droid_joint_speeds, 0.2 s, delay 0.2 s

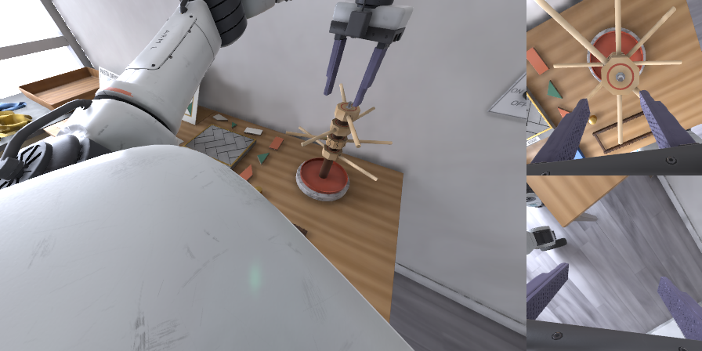R joints 95 42 -73 95 96 -110 -13, 470 -215 290, 0 0 -100, 93 -37 0, 128. L joints 114 37 -95 62 -77 107 32, 551 301 350, -1 -1 -100, 9 -100 0, 72. Torso joints 391. Base. Head 53 49. Camera 118 62 557, 40 53 -75, 80 -61 0

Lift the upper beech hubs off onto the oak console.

[0.00, 0.00, 0.00, -0.01, 0.00, 0.00, -0.01, 0.00, -0.01, -0.07, -0.01, -0.12, -0.01, 0.00, -0.08, 0.44, 0.000, 0.000, 0.000, 0.00, 0.00, 0.00]
